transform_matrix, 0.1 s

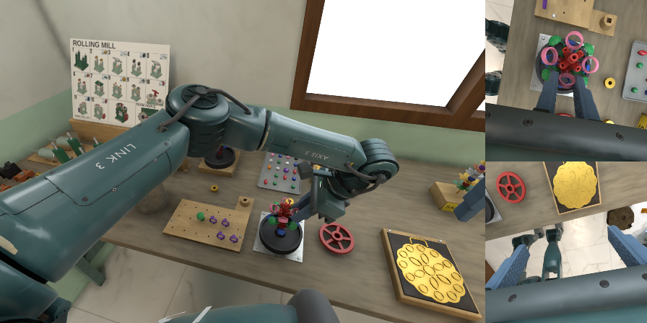R 377 -299 286, 0 0 -100, 0 -100 0, 110. L 438 -23 120, 1 45 -89, 100 1 1, 22. Base. Head 16 41. Camera 110 23 547, 72 20 -66, 27 -96 0
right matrix: 1.000 -0.002 0.001 0.377 -0.002 -1.000 -0.001 -0.299 0.001 0.001 -1.000 0.286; gripper: 0.110
left matrix: -0.012 1.000 0.010 0.438 0.891 0.006 0.454 -0.023 0.454 0.014 -0.891 0.120; gripper: 0.022
base: 0.000 0.000 0.000
head: 0.276 0.721

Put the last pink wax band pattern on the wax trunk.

left gripper: 0.021
